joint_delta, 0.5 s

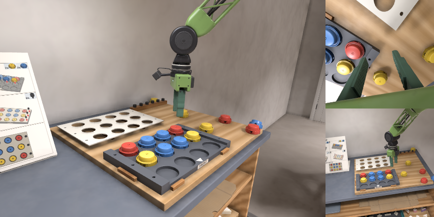R joints -4 61 77 0 42 -10, 1028 61 79, 0 0 -100, 23 -97 0, 54. Torso joints 783. Base. Camera 1021 793 301, 8 -96 -28, -99 -10 5

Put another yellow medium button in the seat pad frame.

R571492527498481431500
